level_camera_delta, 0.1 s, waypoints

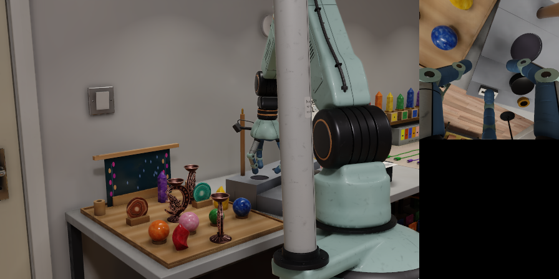R 158 335 1342, -5 100 3, 75 2 66, 59, tips 0 -38 146, 32 19 146, -33 19 146. Base. Camera 469, 0 18 98, 100 2 0

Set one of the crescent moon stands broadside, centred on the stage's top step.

R471499491499493500501t500500500i500500500m499499500 B501500500
